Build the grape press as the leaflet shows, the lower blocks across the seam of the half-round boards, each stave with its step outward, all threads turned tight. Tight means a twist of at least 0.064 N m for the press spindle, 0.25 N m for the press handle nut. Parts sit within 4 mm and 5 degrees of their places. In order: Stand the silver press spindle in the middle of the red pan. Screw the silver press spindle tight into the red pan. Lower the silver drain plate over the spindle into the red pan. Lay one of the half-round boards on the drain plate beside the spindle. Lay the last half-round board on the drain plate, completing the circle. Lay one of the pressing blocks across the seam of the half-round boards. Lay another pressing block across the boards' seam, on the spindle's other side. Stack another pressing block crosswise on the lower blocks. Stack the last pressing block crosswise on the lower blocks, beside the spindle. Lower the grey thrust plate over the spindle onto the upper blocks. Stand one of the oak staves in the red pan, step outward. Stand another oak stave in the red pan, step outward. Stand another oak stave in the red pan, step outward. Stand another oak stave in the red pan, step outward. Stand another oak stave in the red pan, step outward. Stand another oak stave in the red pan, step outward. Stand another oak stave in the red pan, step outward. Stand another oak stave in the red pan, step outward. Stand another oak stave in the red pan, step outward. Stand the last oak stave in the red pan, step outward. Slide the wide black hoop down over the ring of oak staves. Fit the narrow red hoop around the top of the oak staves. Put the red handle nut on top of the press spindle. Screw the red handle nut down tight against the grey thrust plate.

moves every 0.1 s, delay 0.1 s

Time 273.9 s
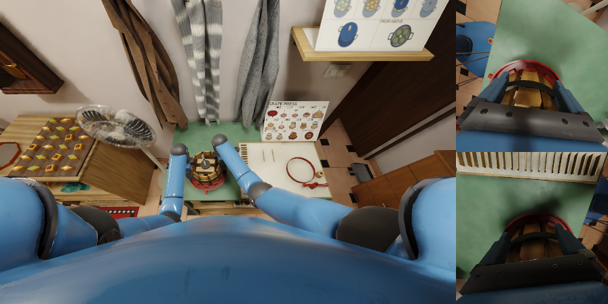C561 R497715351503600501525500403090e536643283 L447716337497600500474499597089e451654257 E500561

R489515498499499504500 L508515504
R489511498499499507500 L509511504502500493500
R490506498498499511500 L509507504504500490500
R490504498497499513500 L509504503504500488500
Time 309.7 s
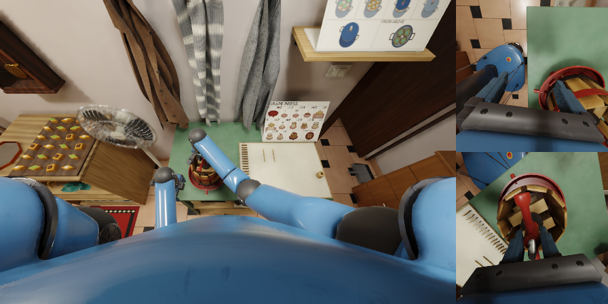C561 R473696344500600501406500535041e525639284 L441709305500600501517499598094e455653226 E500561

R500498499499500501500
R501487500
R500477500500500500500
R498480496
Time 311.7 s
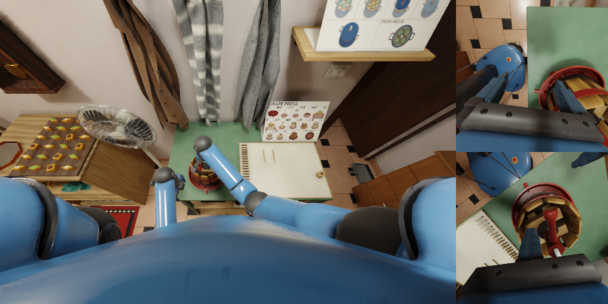C561 R479694333500600500406500535000e533646274 L440709305500600501517499598094e455653226 E500561

hold
R491500498500498500500
R480500497500496500500
R469499502500494500500
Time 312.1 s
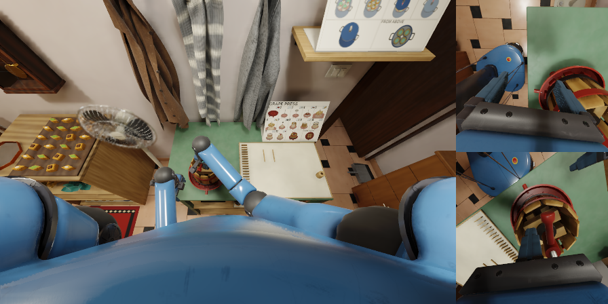C561 R476695333500600500406500533000e532645275 L440709305500600501517499598094e455653226 E500561

R464500511500493500500
R466500526500491500500
R476500538500491500500
R496499544500491501500
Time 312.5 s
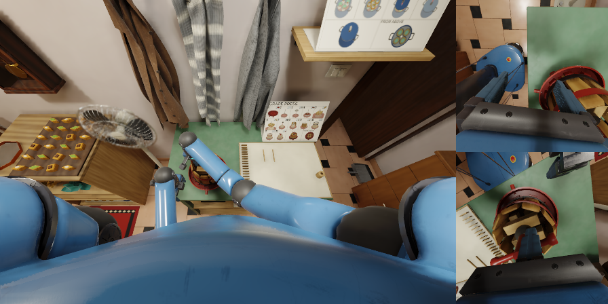C561 R462695341501600500402501522000e521637283 L441709305500600501517499598094e455653226 E500561

R517499543501491501500
R534499530501491501500
R544500513500491501500
R544501491500490500500
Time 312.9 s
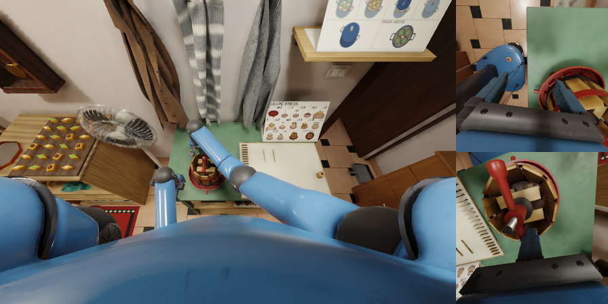C561 R471695355500600500400500508000e520630293 L441709305500600501517499598094e455652225 E500561

R537501473501490500500
R520501460501491500500
R501501454500491499500
R480501459499491499500
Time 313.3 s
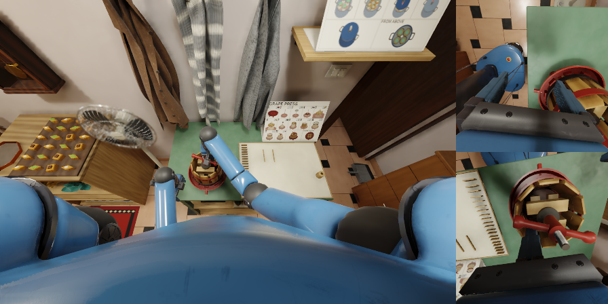C561 R483695343499600501400499493000e532643282 L440709305500600501517499598094e455653226 E500561

R465501471499491499500
R457501491500491499500
R455501509499490500500
R466500529499490501500
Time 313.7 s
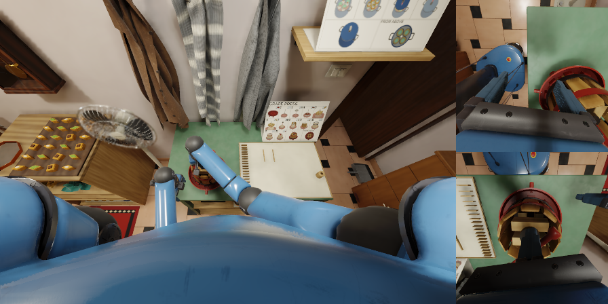C561 R468696335501600501402501479000e527642278 L440709305500600501517499598094e455653226 E500561

R482499541500491501500
R504499544501491501500
R523500539501491500500
R538500524500491500500
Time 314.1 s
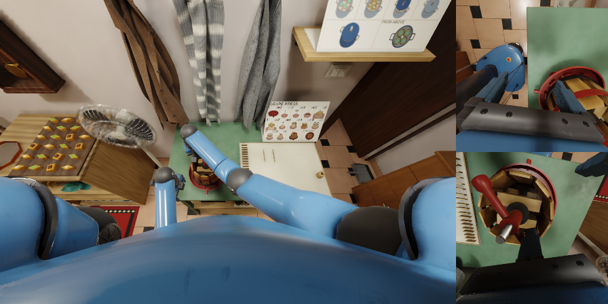C561 R463696349500600500406500467000e518630291 L441709305500600501517499598094e456653226 E500561

R546499507500491501500
R543500485501491500500
R532501467501491500500
R513502456500490499500
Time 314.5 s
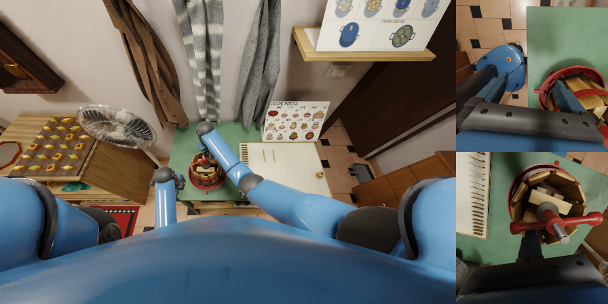C561 R480696353500600500411500454000e527637288 L440709305500600501517499598094e455653225 E500561

R493501453500490499500
R474501463500491499500
R461501478499491500500
R455501498499491500500
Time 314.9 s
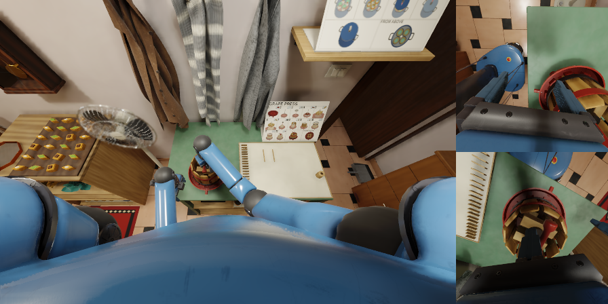C561 R476697335500600501420501440000e531645276 L440709305500600501517499598094e455653226 E500561

R458500518499491500500
R472500534499490501500
R490500543500491501500
R511499543501491500500
